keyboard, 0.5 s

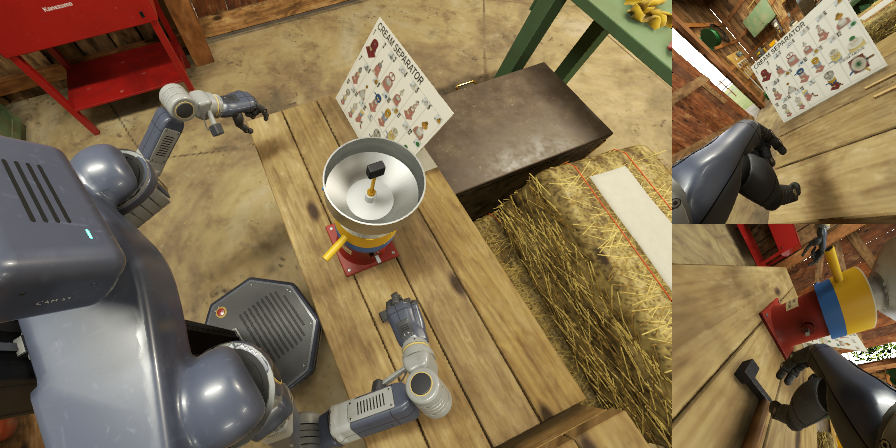R 165 809 102, 32 88 35, -46 -18 87, 30, tips 15 25 124, 24 70 125, 6 70 125, -10 40 66, -21 39 59. L -245 717 643, 21 97 16, -77 26 -58, 28, tips 15 -17 125, 15 -77 126, 6 -43 74, -10 -41 66, -21 -39 59. Base. Camera 864, -1 92 40, 100 1 0

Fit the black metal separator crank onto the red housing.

R> a1 f4 w1
